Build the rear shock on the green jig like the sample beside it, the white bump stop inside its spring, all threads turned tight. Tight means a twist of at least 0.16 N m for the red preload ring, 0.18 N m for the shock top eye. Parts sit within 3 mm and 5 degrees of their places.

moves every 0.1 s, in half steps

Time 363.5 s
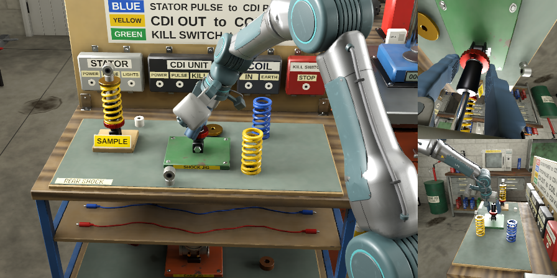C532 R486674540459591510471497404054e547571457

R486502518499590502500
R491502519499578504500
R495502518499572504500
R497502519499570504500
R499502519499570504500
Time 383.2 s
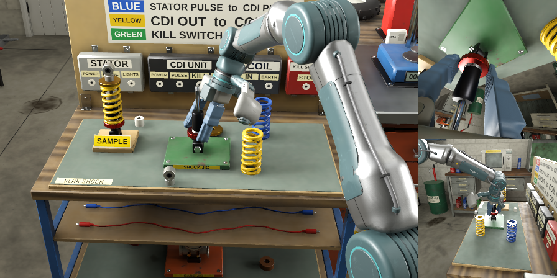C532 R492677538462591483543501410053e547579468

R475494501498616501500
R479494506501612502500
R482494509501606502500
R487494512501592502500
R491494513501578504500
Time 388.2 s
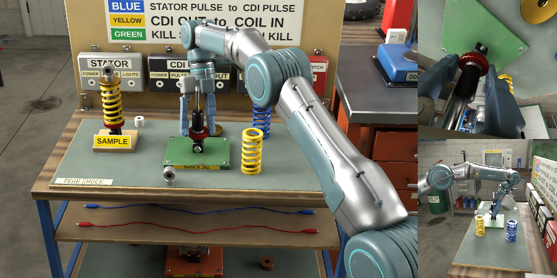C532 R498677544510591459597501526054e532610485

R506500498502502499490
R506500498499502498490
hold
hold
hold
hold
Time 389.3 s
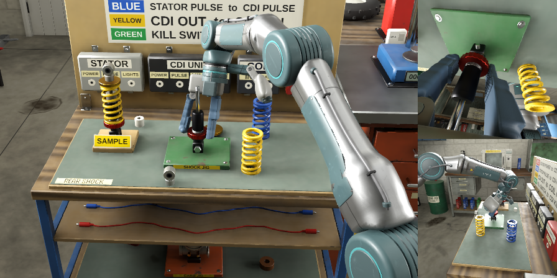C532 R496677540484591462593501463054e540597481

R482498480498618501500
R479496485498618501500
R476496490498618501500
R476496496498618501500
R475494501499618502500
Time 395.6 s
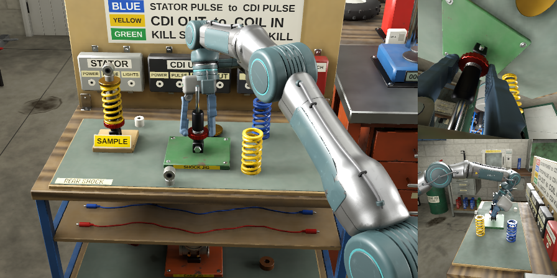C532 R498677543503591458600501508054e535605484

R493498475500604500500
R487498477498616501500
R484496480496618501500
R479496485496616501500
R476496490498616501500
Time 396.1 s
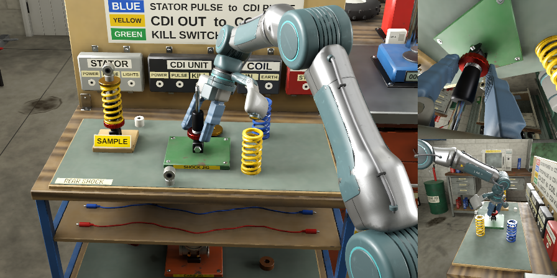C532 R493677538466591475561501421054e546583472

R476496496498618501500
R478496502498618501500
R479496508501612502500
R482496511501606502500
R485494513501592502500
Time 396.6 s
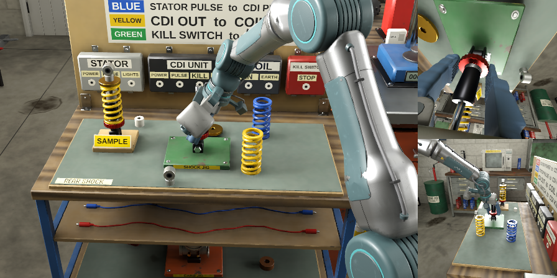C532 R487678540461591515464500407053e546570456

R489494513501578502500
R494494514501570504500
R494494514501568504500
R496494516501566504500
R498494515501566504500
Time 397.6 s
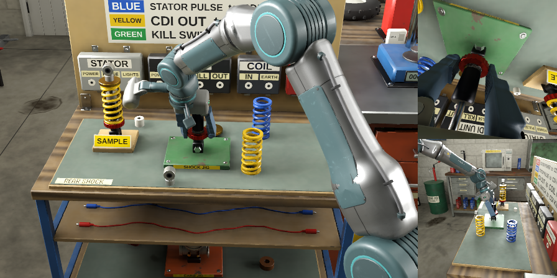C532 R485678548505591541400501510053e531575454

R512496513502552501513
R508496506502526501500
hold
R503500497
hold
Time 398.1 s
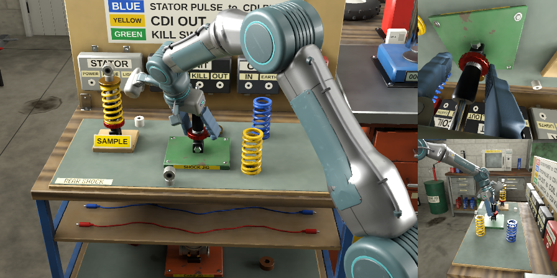C532 R486677550517591539409500540066e528579457

hold
R499500498
R496500499500496500500
R492498494500476500500
R492496488501452502500
R494494479501432502500
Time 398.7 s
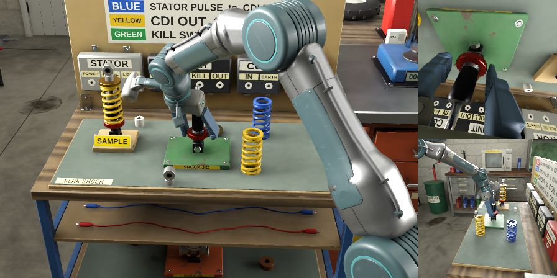C532 R484678550512591540404500529066e530576455

R496496476500418500500
R495496474500416500500
R500496477500424500500
R505496480500430500500
R507498481500432500500
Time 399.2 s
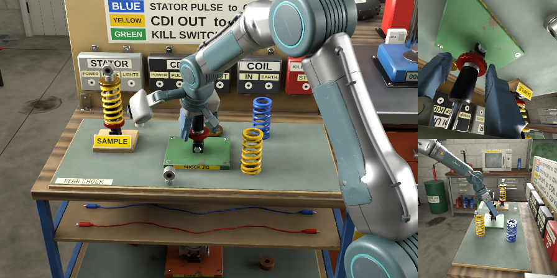C532 R483678544481591538411500455066e540569451

R509496481500432500500
R511496480500432500500
R514498482500432500500
R516498483500424500500
R520498482499414498500
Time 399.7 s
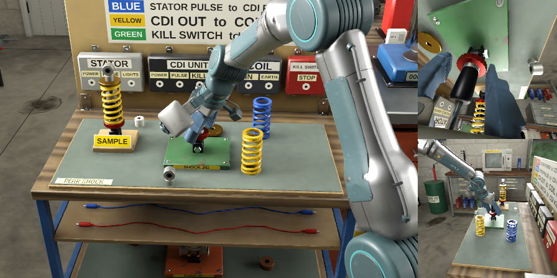C532 R486677539462590520455500411066e546568454

R524498483499404498500
R528498488500394500500
R531500493500386500500
R534500501500384500500
R533500505500384500500
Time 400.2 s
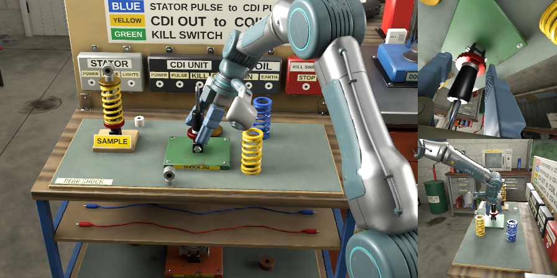C532 R493677537462590480548501412066e547579468

R530500512499384498500
R526500518501384498500
R521500523502384499500
R515500525502392499500
R510500522501412498500
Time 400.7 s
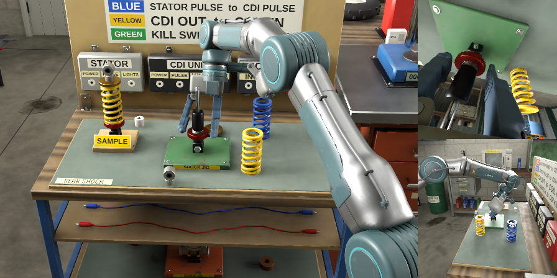C532 R500677543497591458600502497066e537602483

R504500513501438498460
R497498505502470499460
R494498500502492499460
R497498497502500499460
R506498498500500500490
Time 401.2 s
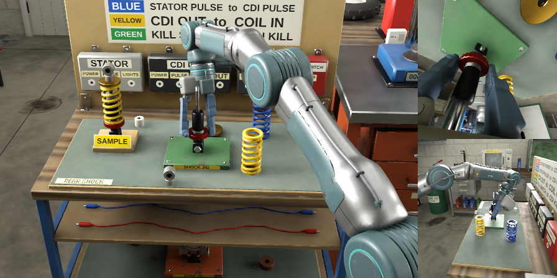C532 R498678544510591459597501525054e532610485

R506498498500500500490
R506498498500502500490
hold
hold
hold
hold
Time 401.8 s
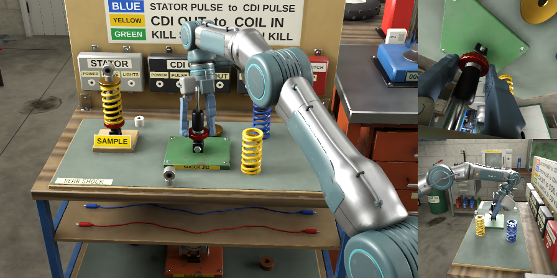C532 R498678544510591459597501525054e532610485

R504498493500524500500
R502498485500554500500
R498498478500586500500
R493498475500608500500
R485498477498620501500
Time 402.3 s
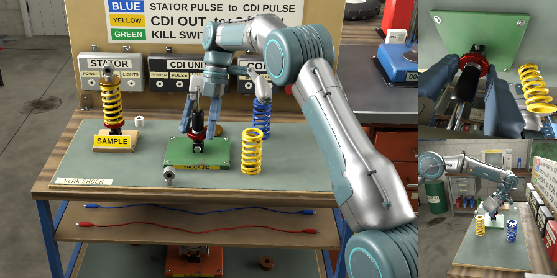C532 R496678540482591463592501460054e540596480

R482496480498622501500
R477496486498624501500
R475496492498624501500
R475496499498624501500
R476496504499620502500
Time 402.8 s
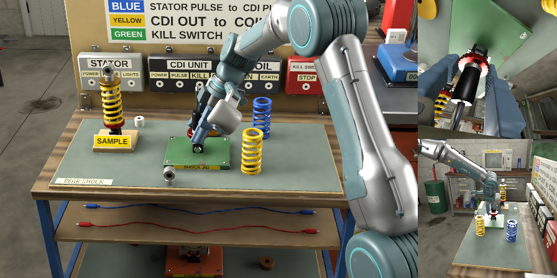C532 R489678538458591498505501400054e547575464

R482496509499610502500
R487494512501598502500
R489494513501588502500
R492494515501580502500
R492494515501572504500
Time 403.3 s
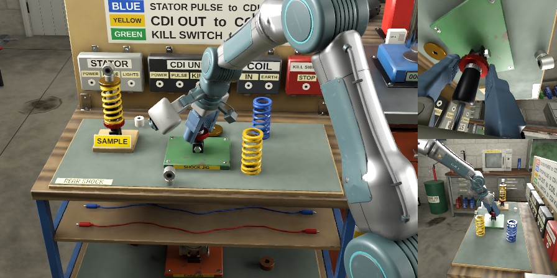C532 R485678542471591529429500429053e544569453

R494494516501566504500
R496494516501564504500
R499494517501564504500
R500494515501556504500
R501496512502544501500
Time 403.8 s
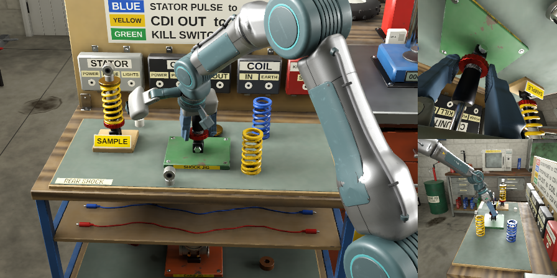C532 R484678546491591541402500478053e537570452

R503496510502532501500
R502496508501522502500
R504496505501512502500
hold
hold
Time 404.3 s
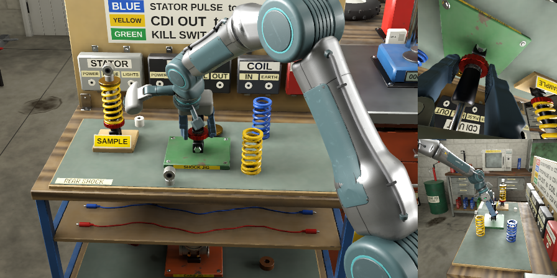C532 R484678547497591542400500493053e535572453

R504496505501512502500
R504496507501526502500
R505496509501532502500
R507496509501530502500
R507496509501530502500
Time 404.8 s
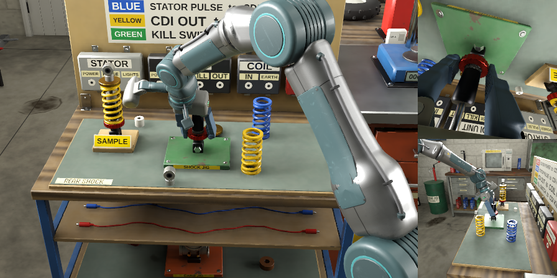C532 R485678548507591541401500517053e532574454

R507496509501528502500
R506496507501516502500
hold
hold
R502498499500500500500
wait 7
R501498498500500500513
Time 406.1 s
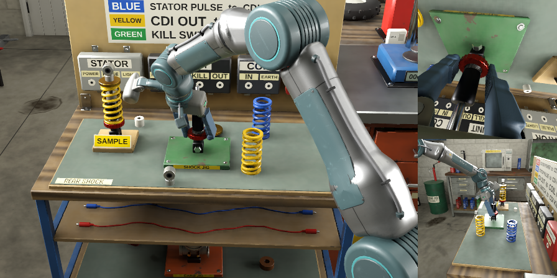C532 R485678549511591540404500527053e530576455

hold
hold
hold
hold
hold
R502496499
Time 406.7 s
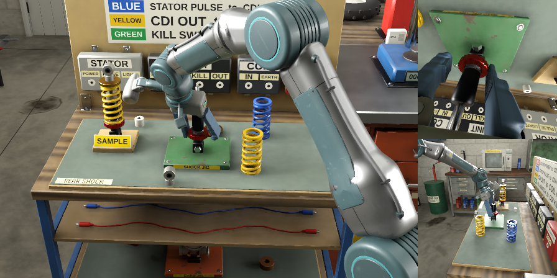C532 R485678549511591540404500527066e530576455

R501496502
R497496503501496502500
R495496497501484502500
R495496491500468500500
R498496484500448500500
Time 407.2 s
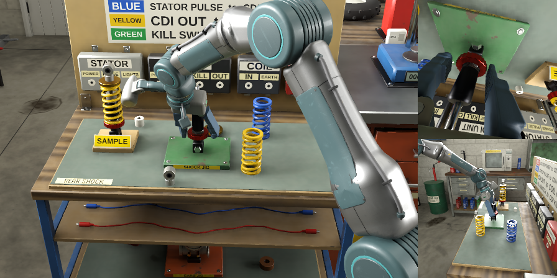C532 R484678548504591542401500511066e531575454

R497496480501434502500
R499496482501440502500
R503496487500456500460
R504498493500476500460
R508498498500492500460
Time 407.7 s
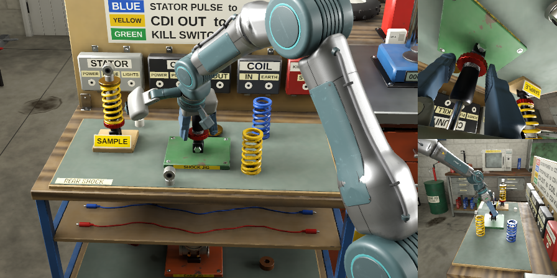C532 R484678545487591541404500471055e537570451

R508498500500500500460
R502498499500500500490
R502498499500500500490
R502498499500500500490
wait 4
R502498501500514500500
R502498506500526500500
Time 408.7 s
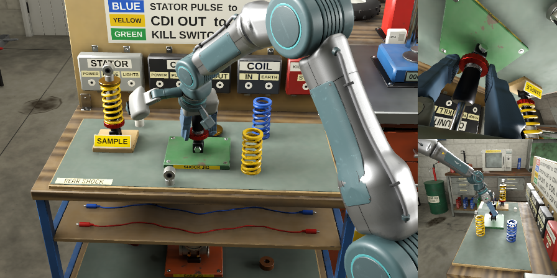C532 R484678545489591541403500475053e537570452

R502498508500532500500
R502498508501532502500
R502498508501532502500
R504498507501530502500
R504498505501520502500
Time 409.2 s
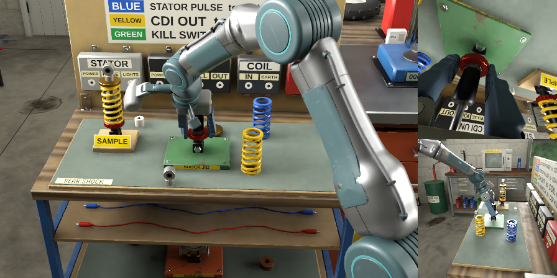C532 R484678547501591542400500502053e534573453

hold
hold
R502498499500500500500
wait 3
R502498499500500500513
hold
hold
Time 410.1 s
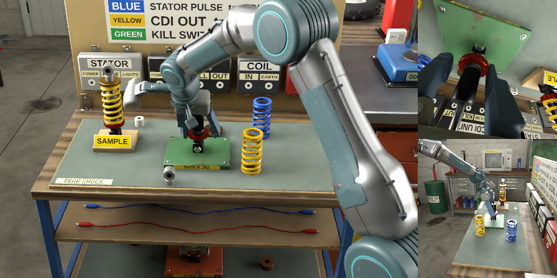C532 R484678548502591542400500506064e533573453

hold
R503496497
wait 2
R500496500
R497492497501502502500
R495476474
R494454448
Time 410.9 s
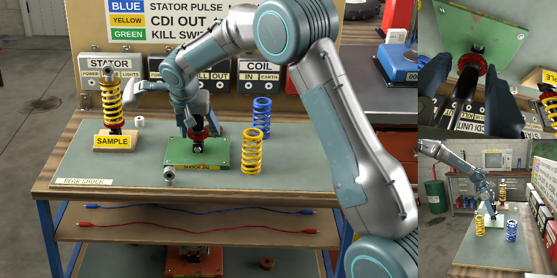C532 R484676546502591542400499507066e533572452

R495428429502496499500
R498410426500492500497
R498392449500482500500
R497380482500470500494
R494380510498456501500
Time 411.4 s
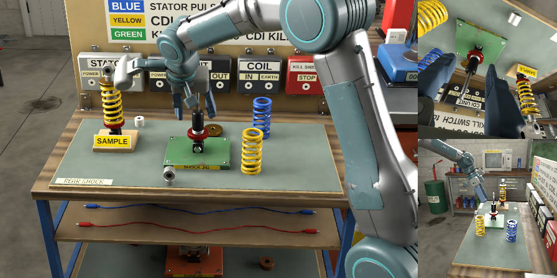C532 R482652532496590543400499493060e542561436

R492390525498448499497
R489422543499440498500
R483458559500434500496
R482490569500432500500
R483508573500432500496
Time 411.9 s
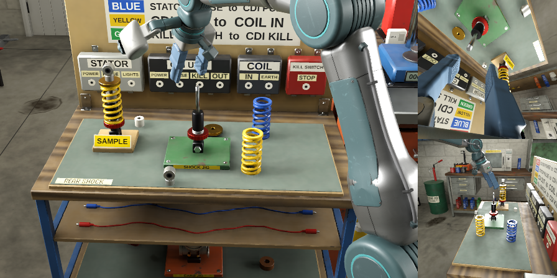C532 R478636544475591534419499442053e545563443

R482526571500430500500
R484542569500430500496
R483562567502430499500
R485576564502432499500
R488578555502442499500
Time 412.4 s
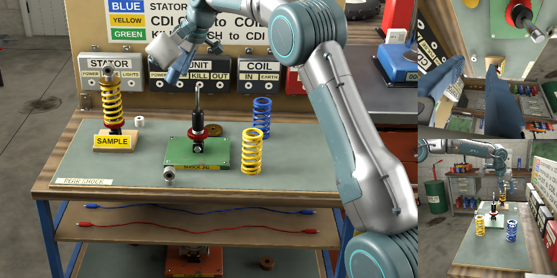C532 R473649563461591512469499405045e539583469

R491566544501452502497
R493546529501464502500
R497532519502476499500
R500516508502488499500
hold
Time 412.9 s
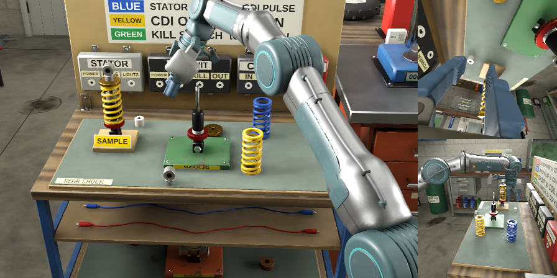C532 R471661571459591500499500400042e536603483

hold
hold
B501501500
B507507500
B517518500
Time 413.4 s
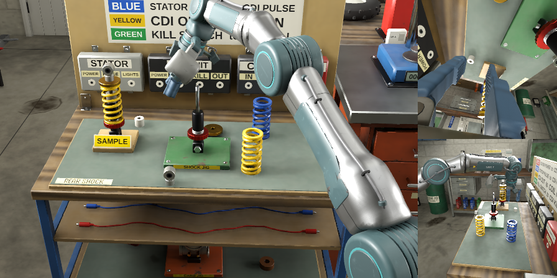C532 R471661571458591501499500400042e535603484

B526529500
B531534499
B529532499
B521524500
B510511500
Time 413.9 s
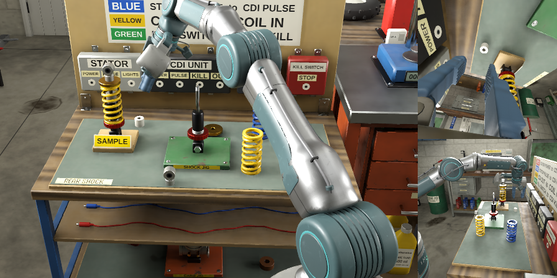C532 R452662582459591500498500400042e517603493

hold
hold
hold
hold
hold
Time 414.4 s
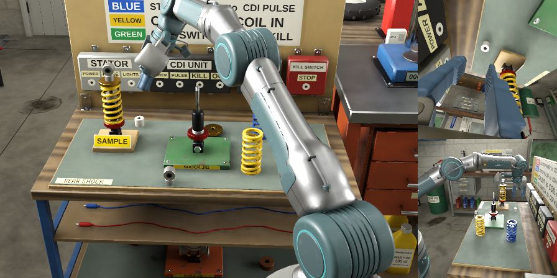C532 R452661582459591501498500400042e517603494

hold
R503508497
R501522496
R501538496
R501546496
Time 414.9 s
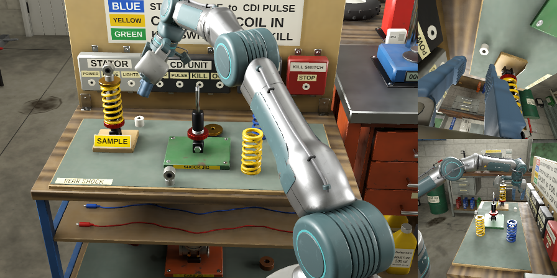C532 R452667581459591501498500400042e517603494

R501548498
R499542496
R501528496
R501516498
hold
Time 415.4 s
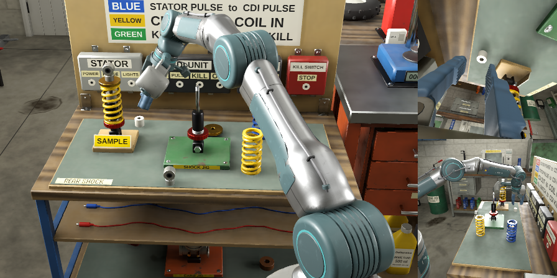C532 R452676581458591501498500400042e516604494

hold
hold
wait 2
R497510497
R493524496
R491530496
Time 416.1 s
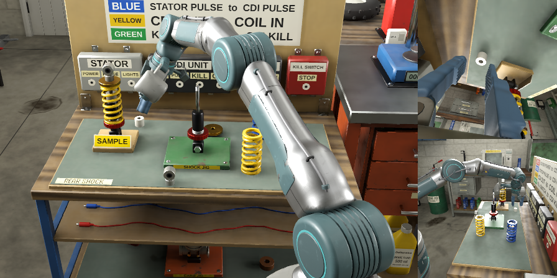C532 R450680581459591500498500400042e516605495

R493524498502498499500
R495516497
R497510497
hold
hold
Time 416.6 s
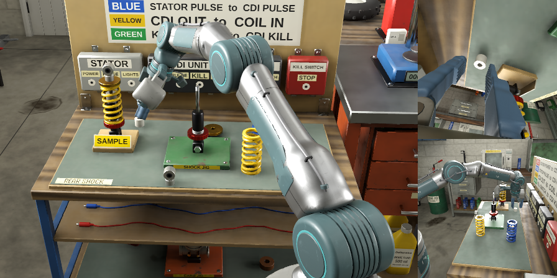C532 R449683581459591501499501400042e515607495

hold
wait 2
R499502498
R494510500
R489522499
R487528499
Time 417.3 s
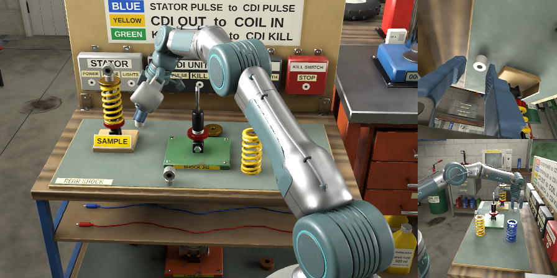C532 R448686581459591501499501400042e513609496

R489524499
R494516500501502502496
R499504502
R503498503
R502498501
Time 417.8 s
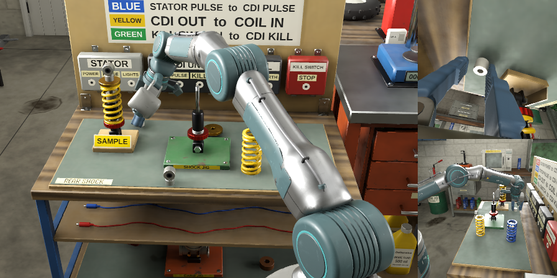C532 R446690582458591501498501400038e512612497

hold
hold
R503496497500500500462
hold
hold
hold
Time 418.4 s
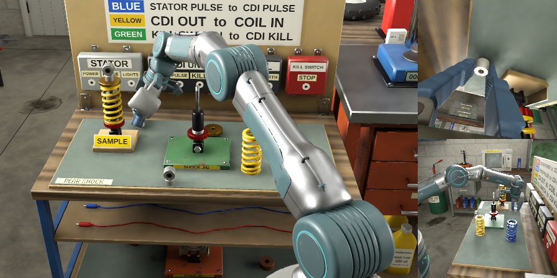C532 R446690582458591501498501400024e512612497

hold
hold
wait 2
R502480499
R503460497
R510434491500506500500
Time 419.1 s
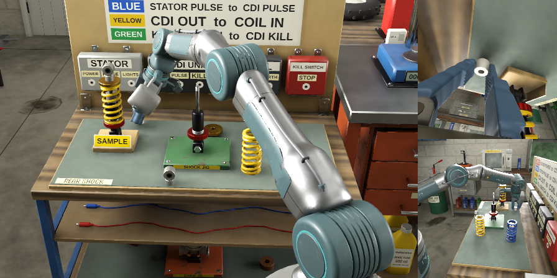C532 R446687582458591501498500400024e513611496

R520418482500512500500
R532400472500520500500
R538390465500526500500
R541384462500528500500
R543386461498530501500
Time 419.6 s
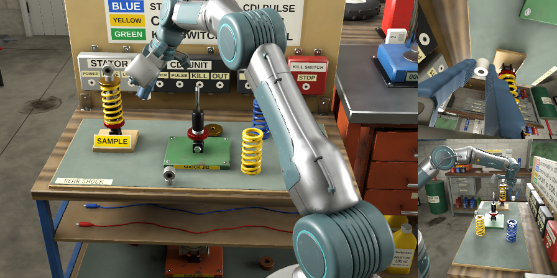C532 R453662575459591509479501402024e519588484

R548390457498532501500
R555398451498536499500
R566412440499540498500
R576430429500546500500
R586450422500550500500
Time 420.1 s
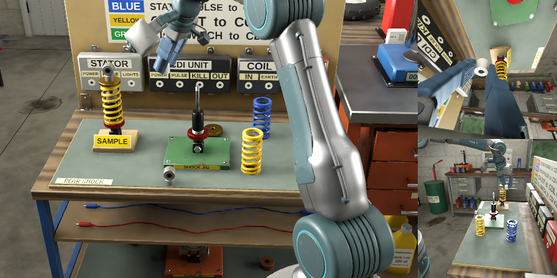C532 R469638562464591523446500416024e530565461

R588466422498550499500
R577480433498542499500
R558486447499532498500
R538492466499522498500
R521494480498512501500
